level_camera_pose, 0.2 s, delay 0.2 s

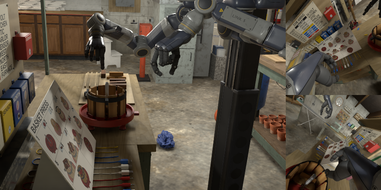R -169 346 1313, 6 96 -29, 10 -29 -95, 17, tips 25 23 125, 23 69 128, 5 41 64, -18 145 98, -38 123 85. L 84 270 992, 0 100 0, 96 0 27, 28, tips 15 -26 125, 24 -69 125, 6 -68 125, -9 -40 66, -21 -39 60. Base. Camera 621, 1 34 94, 100 -4 0
R458587578506596471510471405017t500500500i500500500m500500500r500500500l500500500 L521567498500600500596500527028t500500500i500500500m500500500r500500500l500500500 B500500500

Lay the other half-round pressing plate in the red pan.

R459580594499596471485471405016 Lm500501500
